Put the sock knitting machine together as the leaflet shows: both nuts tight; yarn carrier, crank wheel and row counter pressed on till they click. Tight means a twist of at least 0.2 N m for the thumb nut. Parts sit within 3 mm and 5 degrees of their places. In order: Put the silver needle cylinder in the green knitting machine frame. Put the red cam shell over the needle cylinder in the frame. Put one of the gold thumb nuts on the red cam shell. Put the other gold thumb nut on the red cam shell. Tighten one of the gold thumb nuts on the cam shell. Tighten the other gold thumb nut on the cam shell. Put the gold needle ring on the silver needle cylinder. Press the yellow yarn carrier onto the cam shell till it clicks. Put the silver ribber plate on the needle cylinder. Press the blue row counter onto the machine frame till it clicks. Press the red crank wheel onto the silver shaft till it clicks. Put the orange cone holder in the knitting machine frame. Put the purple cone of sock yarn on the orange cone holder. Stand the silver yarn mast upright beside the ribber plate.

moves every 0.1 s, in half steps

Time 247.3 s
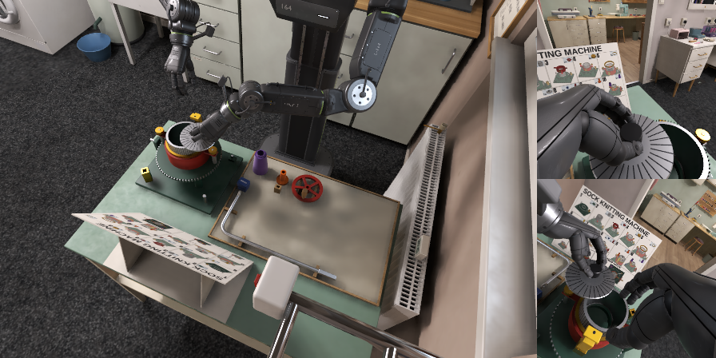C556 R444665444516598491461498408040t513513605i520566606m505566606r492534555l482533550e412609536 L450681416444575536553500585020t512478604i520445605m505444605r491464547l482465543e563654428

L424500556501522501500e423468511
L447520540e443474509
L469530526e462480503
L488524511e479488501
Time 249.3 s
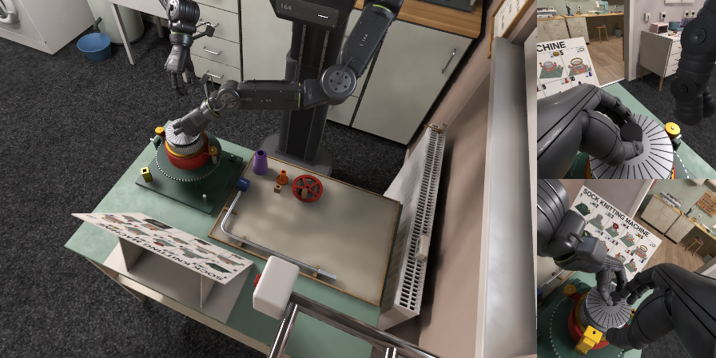C556 R444665444516598491461498408040t513513605i520566606m505566606r492534555l482533550e412609536 L438687425450577540562500579020t513478604i520445605m505444605r491464547l482465543e550647429

L504504502e493486493
L504504502e495488494
L506506500e493492495
L504506502
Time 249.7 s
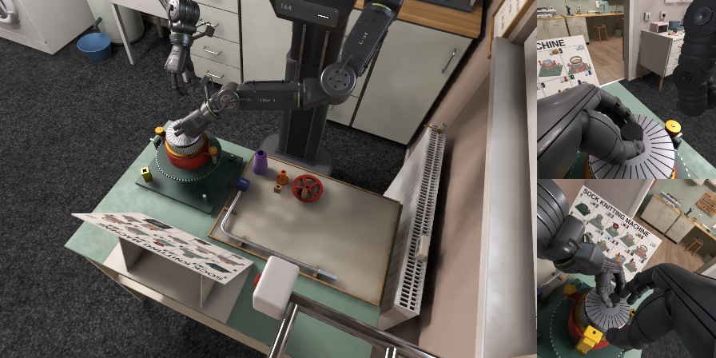C556 R444665444516598491461498408040t513513605i520566606m505566606r492534555l482533550e412609536 L438689425450577540562500579020t514478605i519445605m505445605r491464547l482465543e550645428

L504506502
L504504502
Lt502472489i498515495
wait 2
L504496502
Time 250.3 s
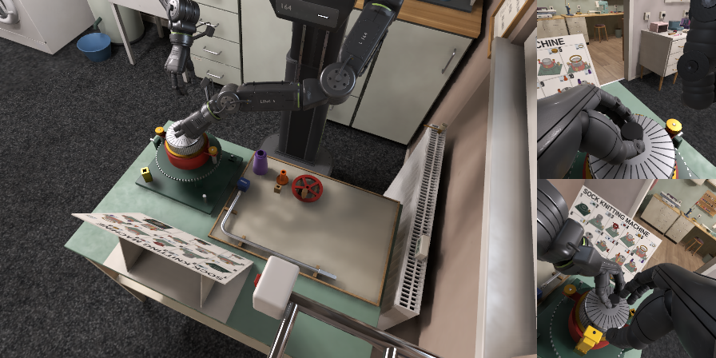C556 R444665444516598491461498408040t513513605i520566606m505566606r492534555l482533550e412609536 L438690425450577540562500579020t515478604i519445605m505445605r491464547l482465543e550645428

hold
hold
L504496502
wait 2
Lt501472489
hold
L504498502t500480493i499511496m499511495
Lt500494499i500503499m500503499
Lt500501500i500499500m500499500
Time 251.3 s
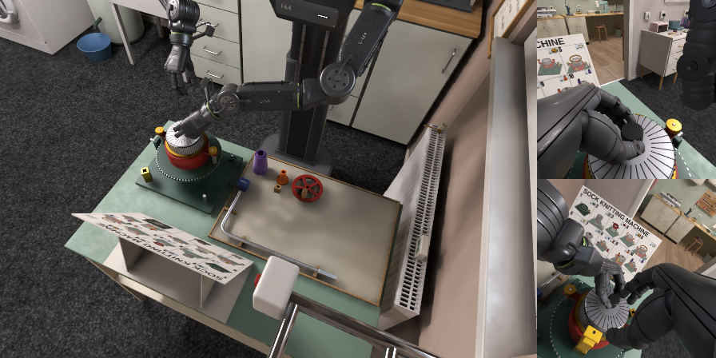C556 R444665444516598491461498408040t513513605i520566606m505566606r492534555l482533550e412609536 L438690425450577540562500579022t514479605i520444605m505444605r491464547l482465543e550645428

Lt500501500i500499500
Lt500501500i500498500m500498500
Lt500502500i500498500m500498500
Lt500506500i500494500m500494500r500500501l500500501
Lt499510500i500489500m500490500
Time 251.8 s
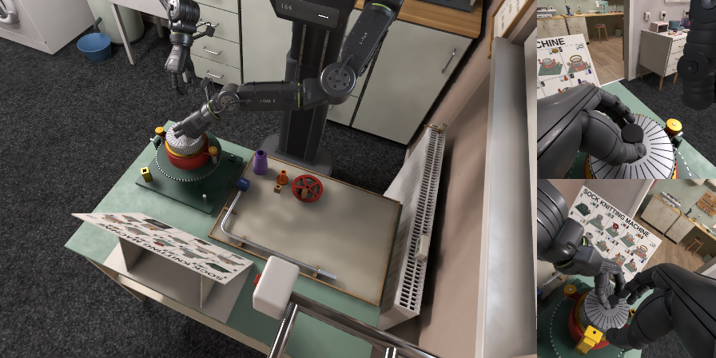C556 R444665444516598491461498408040t513513605i520566606m505566606r492534555l482533550e412609536 L438690425450577540562500579029t514482605i520440605m505440606r491464548l482465543e550645428

Li500491500r500502505l500502504
Lr500501503l500501503
Lt499501500l501502503
Lr500500502l501501502
Ll501501502
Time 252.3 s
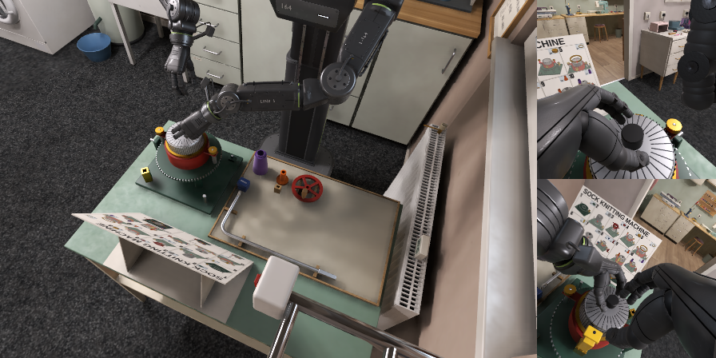C556 R444665444516598491461498408040t513513605i520566606m505566606r492534555l482533550e412609536 L438690425450577540562500579046t513490605i520432605m505432606r491465551l482467547e550645428

hold
Lr500500502l500500501
hold
L503494503
L504476502r500500501l500499501
L507458499
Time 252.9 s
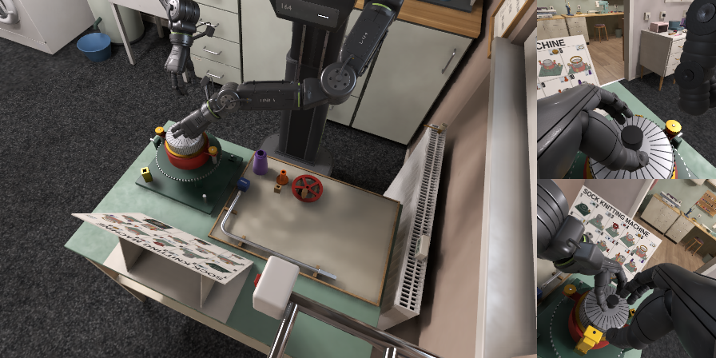C556 R444665444516598491461498408040t513513605i520566606m505566606r492534555l482533550e412609536 L438688425450577540562500579046t513490605i520431605m505432606r492466555l482467550e550645428

L512442495
L516442494
L512456495
hold
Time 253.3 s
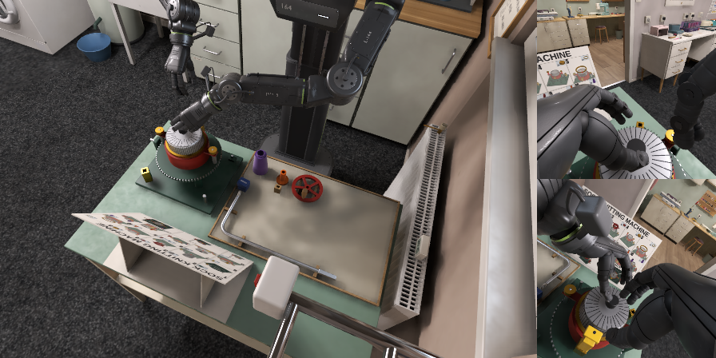C556 R444665444516598491461498408040t513513605i520566606m505566606r492534555l482533550e412609536 L440679424449577540562500579046t513490605i520431605m505432606r492466555l482467550e552642424

hold
hold
hold
R519510488500492506500t500497500i500503500m500503500 L530498488
R536524475500482508500t500493500i500507500m500507500 L558496471501500501500e553496472
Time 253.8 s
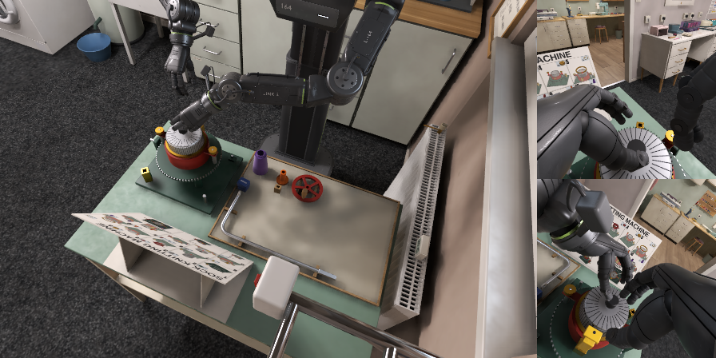C556 R445666443516598491461498408041t513513605i520567606m505566606r492534555l482533550e412610535 L440679424450577540562500579046t513490605i520431605m505432606r492466555l482467550e553642424

R551540461499470514500 L588496454504502504500e584496461
R557548458499462517500 L604496445505504506500e602492460
R555554460498458518500 L614496441507504507500e612488462
R554554464496458520500 L617494441508504509500e615482468
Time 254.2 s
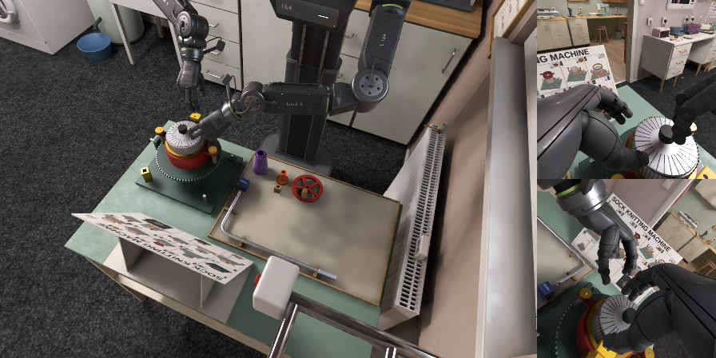C556 R453674436509599493481495402054t512506605i520573606m505572606r492534555l482533550e411614524 L456679415448574542563500578046t513490605i520431605m505432606r492466555l482467550e569641417

R552558465496458520500 L617494441507504510500e611474473
R552560465496456520500 L617494441507504510500e607464477
R554562464495456518500 L616494440508504509500e603456481
R552564462494456520500 L617494438508504509500
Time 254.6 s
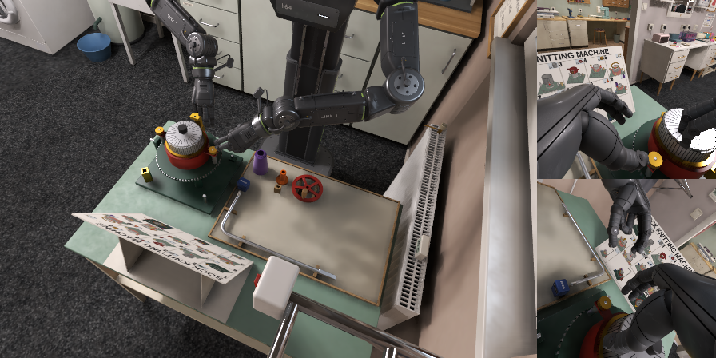C556 R461684430499600492508492401054t512506605i520573606m505573606r492534555l482533550e413620512 L475678405445570546564500577046t513490605i520431605m505432606r492466555l482467550e589636413

R552566462492456518500 L617494438508504509500
R551566464492456518500 L617492438508504509500
R551568464492456518500 L617494441508504509500
R551568464492458518500 L616492440508504509500
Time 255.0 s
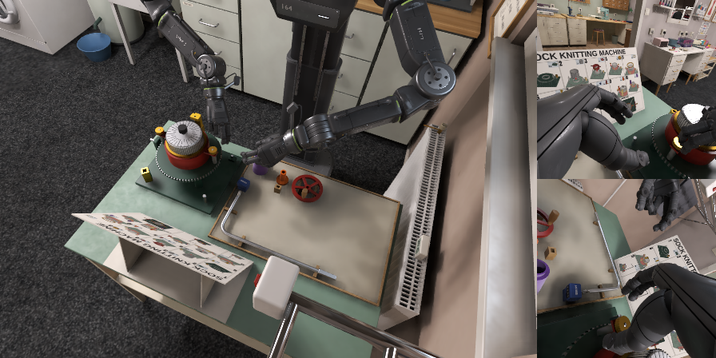C556 R470696423491599487534491407054t512506605i520573606m505573606r492534555l482533550e417627501 L495677394442565550566500575046t513490605i520431605m505432606r492466555l482467550e605632414

R551570464491458517500 L613494442508506509500
R548570464491458517500e539528436 L608494444508504509500
R548572464491456517500 L598496450507504507500
R545574464489458515500 L587496455505502506500
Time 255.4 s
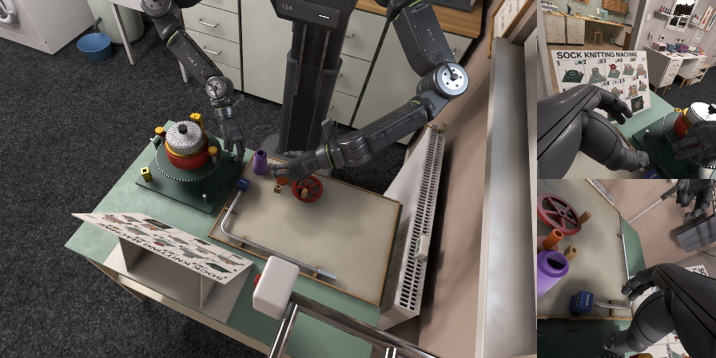C556 R478708416485597479558491419054t512506605i520573606m505573606r492534555l482533550e424632491 L514676384441560554567500574046t513490605i520431605m505432606r492466555l482467550e615636420

R543576464491462514500 L572498463504502504500
R537574466491470511500 L558498471
R527568473494480508500 L536498483
R515560481
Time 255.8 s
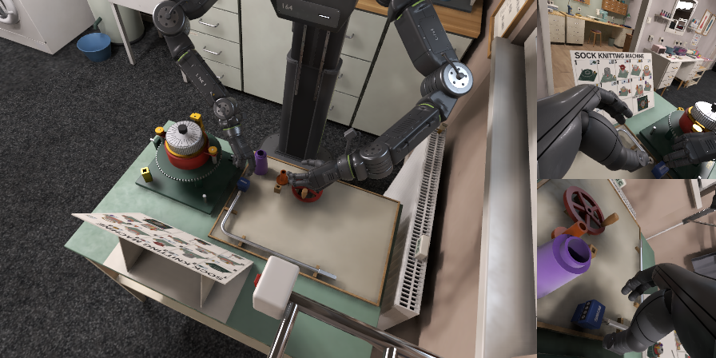C556 R485721409483594471573493432054t512506605i520573606m505573606r492534555l482533550e433639482 L525676378440557556568500573046t513490605i520431605m505432606r492466555l482467550e619637422

R506540489
hold
hold
hold
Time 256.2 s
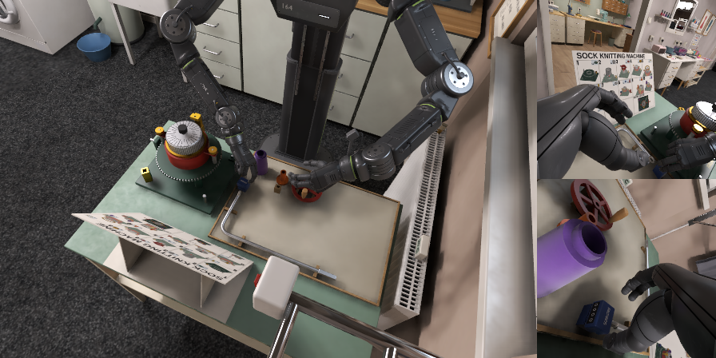C556 R486727408483594471574493433054t512506605i520573606m505573606r492534555l482533550e436642481 L525676377440557556568500573046t513490605i520431605m505432606r492466555l482467550e619637422

hold
R500498503
hold
L496500504
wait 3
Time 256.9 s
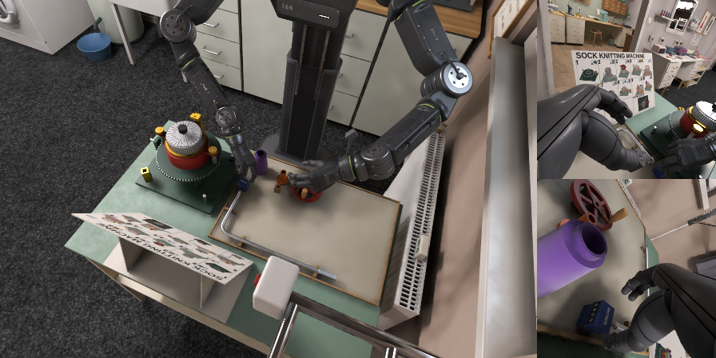C556 R486727408483594471574493433054t512506605i520573606m505573606r492534555l482533550e436642481 L525676378440557556568500573046t513490605i520431605m505432606r492466555l482467550e618637422

hold
R500512500499498499500
R499526499499496499500
R500538497499496499500
R499540496
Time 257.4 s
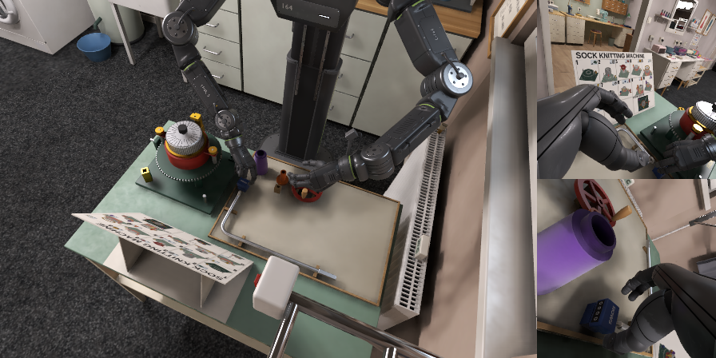C556 R485730407484594470575492434054t512506605i520573606m505573606r492534555l482533550e438644481 L525676378440557556568500573046t513490605i520431605m505432606r492466555l482467550e618637422

R497536497
R497530497
R500520500
hold
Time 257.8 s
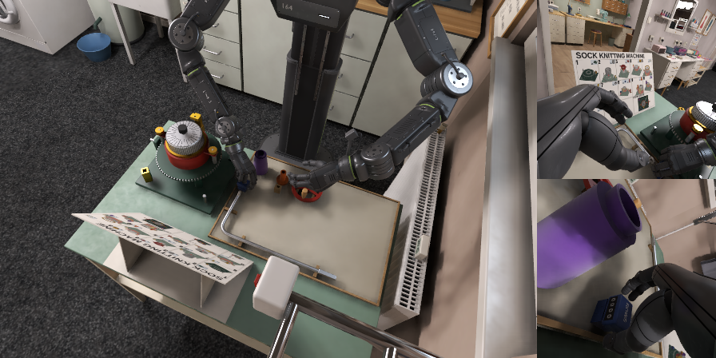C556 R485736406484594470575492435054t512506605i520573606m505573606r492534555l482533550e441648481 L525676378440557556568500573046t513490605i520431605m505432606r492466555l482467550e618637422

R500502503
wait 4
R497498503
hold
hold
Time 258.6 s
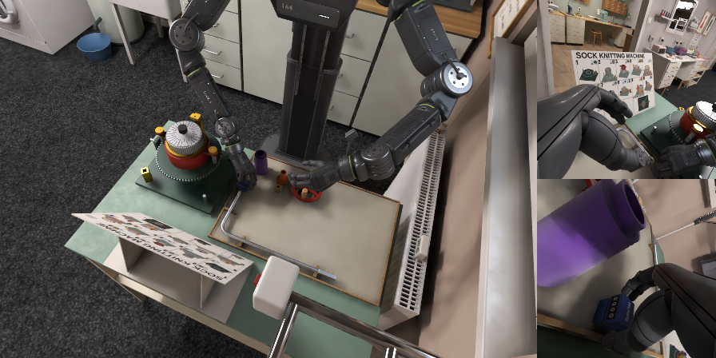C556 R485736406484594470575492435054t512506605i520573606m505573606r492534555l482533550e441648481 L525676378440557556568500573046t513490605i520431605m505432606r492466555l482467550e618637422

hold
Rt500504500i500498500m500497500
Rt500506500i500496500m500495500
Ri500496500m500495500
Rt500505500i500496500m500494500
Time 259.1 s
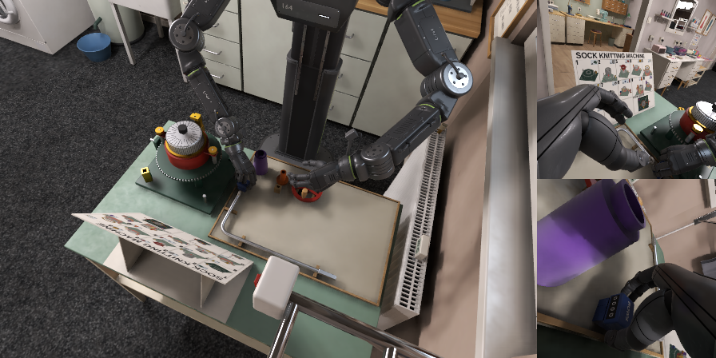C556 R485736406484594470575492435045t513511605i520570606m505568606r492534555l482533550e441648481 L525676378440557556568500573046t513490605i520431605m505432606r492466555l482467550e618637422

Rt500504500i500496500m500494500
Rt500504500i500495500m500494500
Rt500504500i500495500m500497500
Rt500499500i500494500m500500499
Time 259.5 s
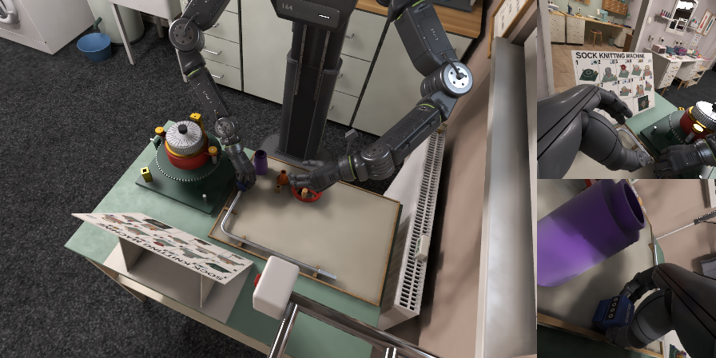C556 R485736406484594470575492435037t513514605i520564606m505564606r492534555l482533550e441648481 L525676378440557556568500573046t513490605i520431605m505432606r492466555l482467550e618637422

Ri500494500
Ri500494500
Rt501509499i500497499m500495499
Rt502524495i499492498m500489498r500500498l500500498
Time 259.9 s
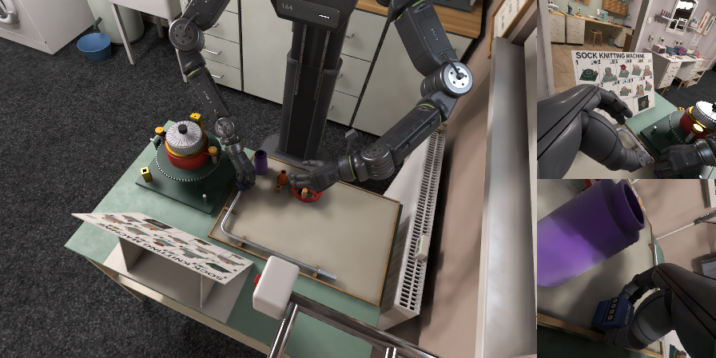C556 R485736406484594470575492435037t512512605i520560606m505564605r492534555l482533550e441648481 L525676378440557556568500573046t513490605i520431605m505432606r492466555l482467550e618637422

Rt503535488i498486495m499484495l501500498
Rt503536487i498483495m499483494r500500498
Ri498481494m499482493r500500498l501501498
Rr500500498
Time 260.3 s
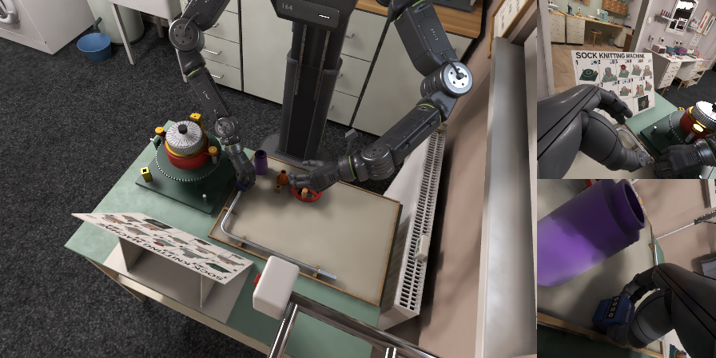C556 R485736406484594470575492435032t513516604i520560605m505562605r492534553l483533548e441648481 L525676378440557556568500573046t513490605i520431605m505432606r492466555l482467550e618637422

Rr500500498l500500498
Rr500500498l500500498
hold
Rr500500498l500500498
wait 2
R500482503r500501499l500501499
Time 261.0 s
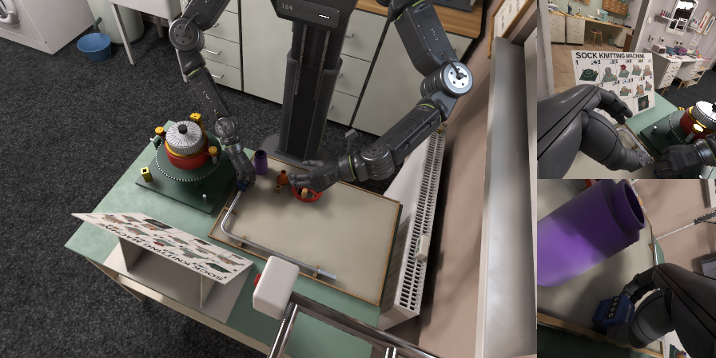C556 R485736406484594470575492435032t513516604i520560605m505562605r492534549l482533544e441648481 L525676378440557556568500573046t513490605i520431605m505432606r492466555l482467550e618637422

R500466506
R495446515500498500500
R487438531
R475436558500496500500r500501499l500501499
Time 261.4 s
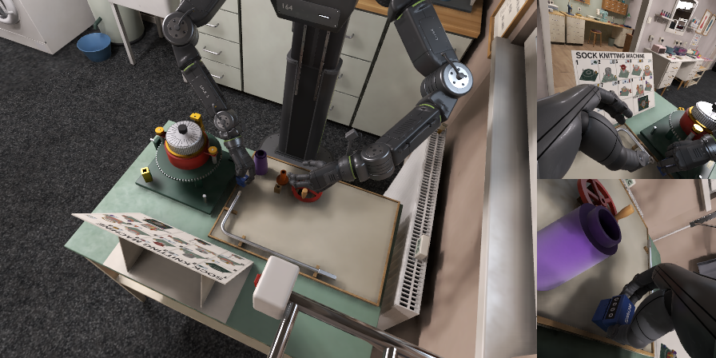C556 R484729408484594470576492435032t513516604i520560605m505562605r492535548l482534543e436643482 L525676377440557556568500573046t513490605i520431605m505432606r492466555l482467550e618637422

R465440584500494500500
R461454599500492500500
R459468603501490499500e441460571
R462488595503492500500
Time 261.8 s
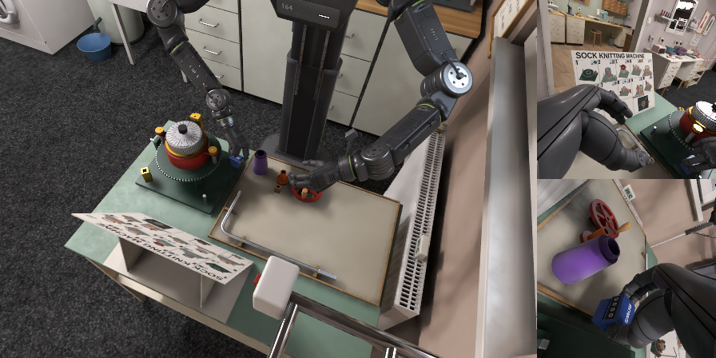C556 R478720423485594469578492438032t513516604i520560605m505562605r492535547l482535542e424637494 L525676378440557556568500573046t513490605i520431605m505432606r492466555l482467550e618637422

R467504579503492500500
R476522560
R484530539
R492526524
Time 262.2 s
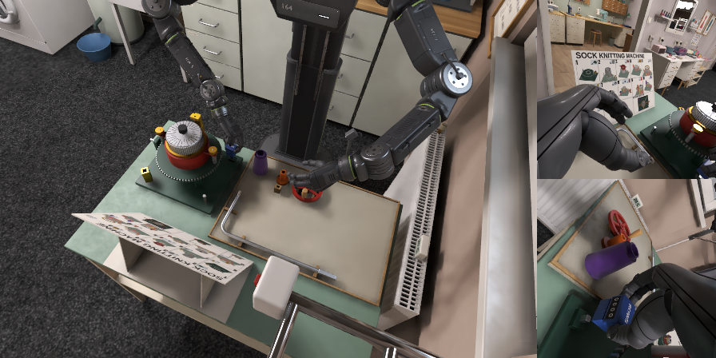C556 R474723434486594469580492441032t513516604i520560605m505562605r492535547l482535542e420636503 L525676378440557556568500573046t513490605i520431605m505432606r492466555l482467550e618637422

R497514511
hold
hold
hold
hold
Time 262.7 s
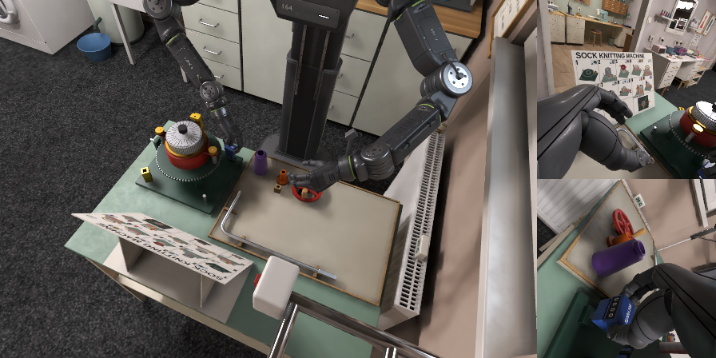C556 R473725435486594470580493441032t513516604i520560605m505562605r492535547l482535542e421637504 L524676378440557556568500573046t513490605i520431605m505432606r492466555l482467550e618637422

R501500501499494501500
R503504500500490503500
R504506502500486506500
R503508500501484507500t502535486r499501499
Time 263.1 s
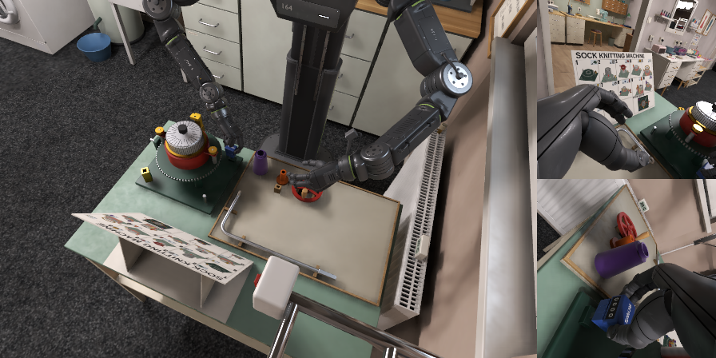C556 R473725435486594468584494446032t513516604i520560605m505562605r492535547l482535542e421636502 L524676378440557556568500573046t513490605i520431605m505432606r492466555l482467550e618637422

R503506500500484506500
R503504500501486504500
R501502501500492503500
hold
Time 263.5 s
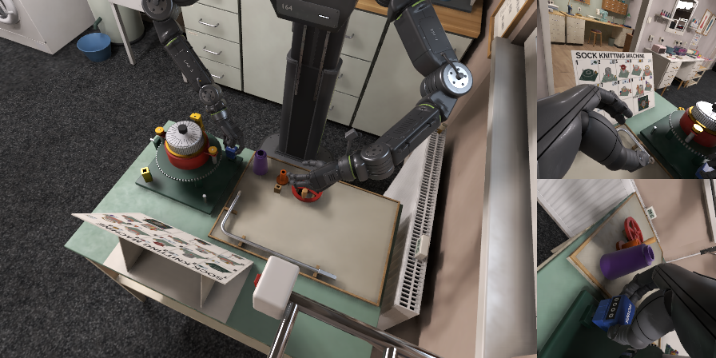C556 R474726435486594468588496452032t512517604i520560605m505562605r491536547l481535542e421635498 L525676378440557556568500573046t513490605i520431605m505432606r492466555l482467550e618637422

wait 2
R501500504
R501502504501500499500
hold
R501504501
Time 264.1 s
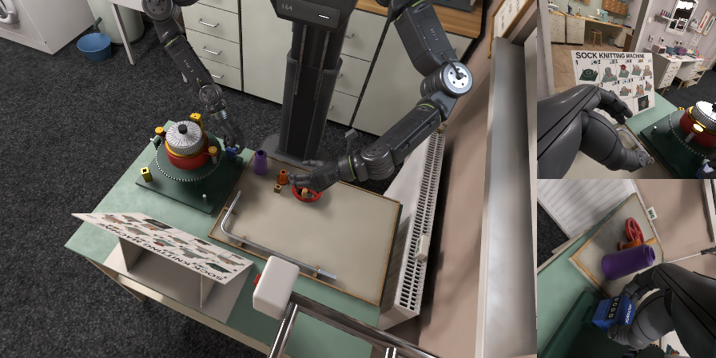C556 R474727435486594468588496452032t512517604i520560605m505562605r491536547l481535542e421635498 L525676378440557556568500573046t513490605i520431605m505432606r492466555l482467550e618637422

R501506501
R501508501
R500508503
R500506503
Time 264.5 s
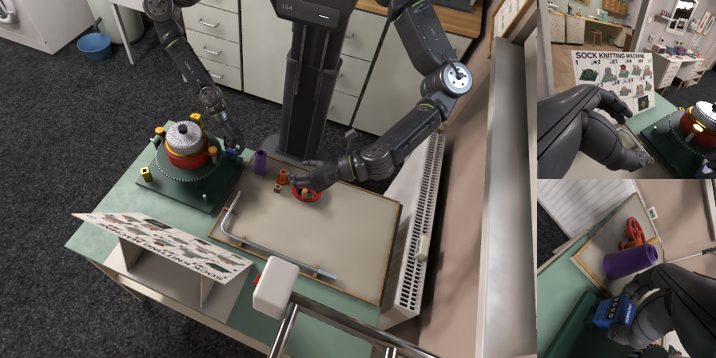C556 R474728435487594468588496452032t512517604i520560605m505562605r491536547l481535542e422636498 L525676378440557556568500573046t513490605i520431605m505432606r492466555l482467550e618637422

R500508503
R501510501
R501512501
R500510503
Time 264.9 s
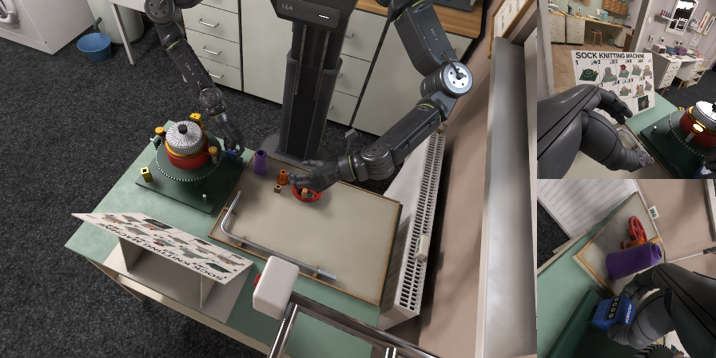C556 R474730435487594468588496452032t512517604i520560605m505562605r491536547l481535542e423637498 L525676378440557556568500573046t513490605i520431605m505432606r492466555l482467550e618637422

R500508503
hold
R500504503
hold
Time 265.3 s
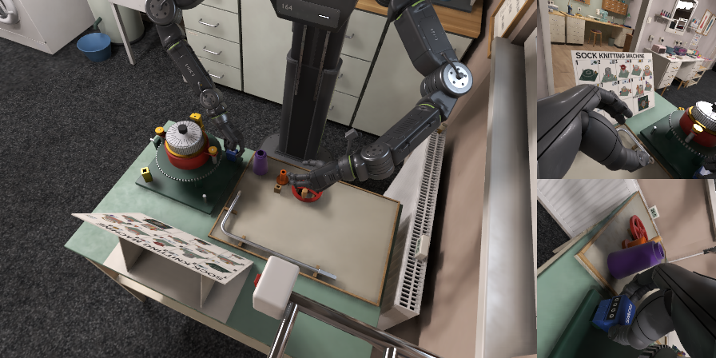C556 R474731435487594468588496452032t511516604i520560605m505562605r491536547l481535542e423638499 L525676378440557556568500573046t513490605i520431605m505432606r492466555l482467550e618637422

hold
hold
R500506503
R500510503
R500512503
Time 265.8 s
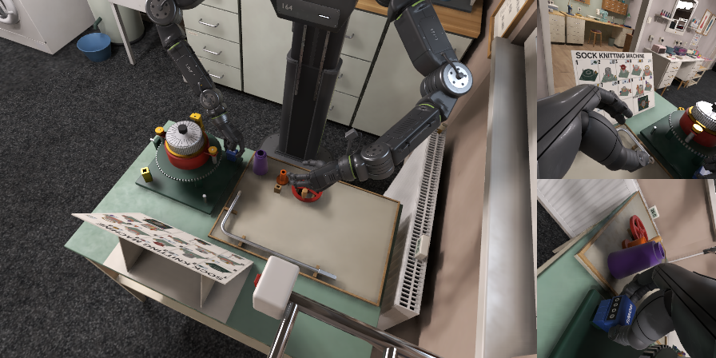C556 R474731435487594468588496452032t511516604i519560605m505562605r491536547l481535542e423638499 L525676378440557556568500573046t513490605i520431605m505432606r492466555l482467550e618637422

hold
R499512501
R499512501501500501500t506535487
hold
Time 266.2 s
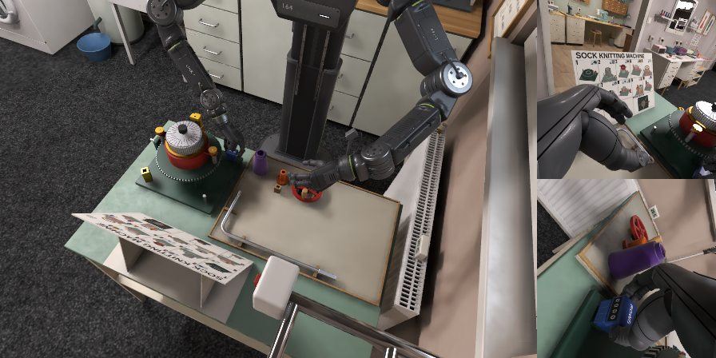C556 R474731435487594468588496452032t510516604i519559605m504562604r491536547l481535542e423639499 L525676378440557556568500573046t513490605i520431605m505432606r492466555l482467550e618637422

R497512503
hold
R497512503
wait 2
R499500501
Rt507536487
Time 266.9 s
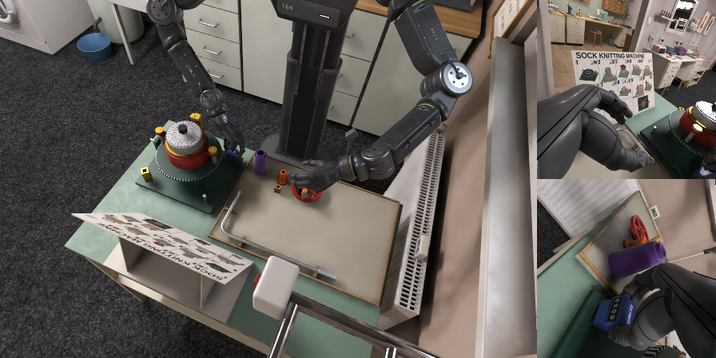C556 R474731435486594468588496452032t510516604i519559605m504562604r491536547l481535542e423639498 L525676378440557556568500573046t513490605i520431605m505432606r492466555l482467550e618637422

R499498501
R498496504
R498496504
R500496503
hold
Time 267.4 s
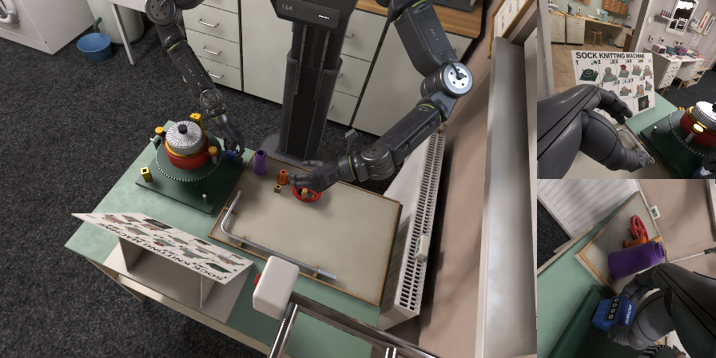C556 R474731435486594468588497452032t512516604i520559605m505562605r491536547l481535542e423638498 L525676378440557556568500573046t513490605i520431605m505432606r492466555l482467550e618637422

hold
Rt503519496i499491498m500491498
Rt499500500i500499500m500499500
Rt500499500i500501500m500501500
Rt500499500i500502500m500502500
Rt500499500i500502500m500502500
Rt500498500i500502500m500502500
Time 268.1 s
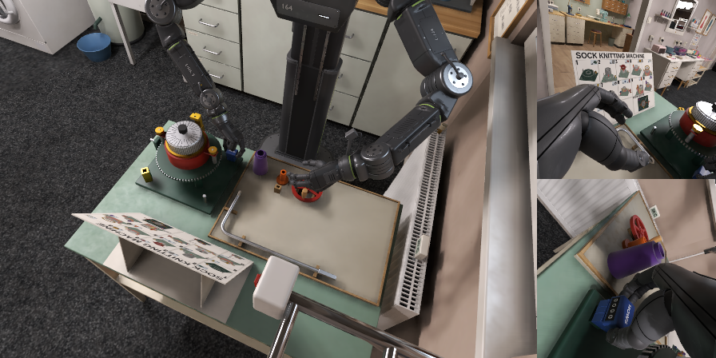C556 R474731435486594468588497452038t511513605i520563605m505565605r491536547l481535542e423638498 L525676378440557556568500573046t513490605i520431605m505432606r492466555l482467550e618637422

Rt501495500i500505500m500505500r500499503l500499503
Rt501497500l500499502
Rt501499500m500502500r500498506l501498504
Rm500499500r500499503l500499502
